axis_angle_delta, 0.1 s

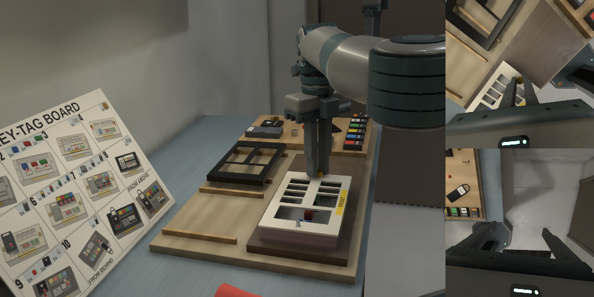R 476 -330 216, 0 0 -100, 0 -100 0, 128. L 454 351 82, 0 0 -100, -57 -82 0, 18. Base. Camera 210 1177 469, 46 -81 -36, -88 -46 -7

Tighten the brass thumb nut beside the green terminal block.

right position: 0.0 0.0 0.0; rotation: 0.99 0.00 -0.12 0.1
left position: 0.0 0.0 0.0; rotation: -0.13 0.26 -0.96 0.2; gripper: 3.3
base: 0.0 0.0 0.0
